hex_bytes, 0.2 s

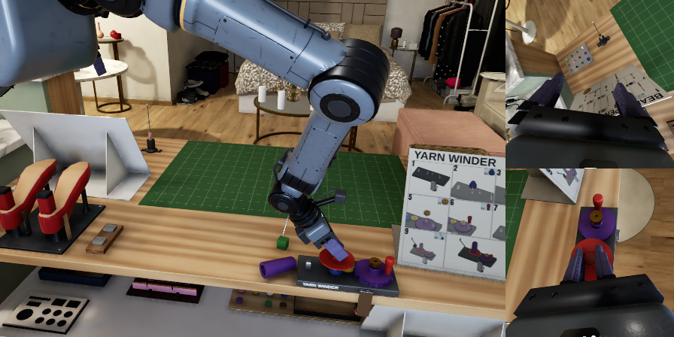R 216 583 783, 64 77 7, 12 0 -99, 23. L -497 251 1296, 0 83 57, 62 45 -65, 94. Base. Camera 661, 1 43 90, 100 -2 0

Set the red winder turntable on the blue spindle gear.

7DD7FE82A7F87F67FAFFC800800800800800800000800800800
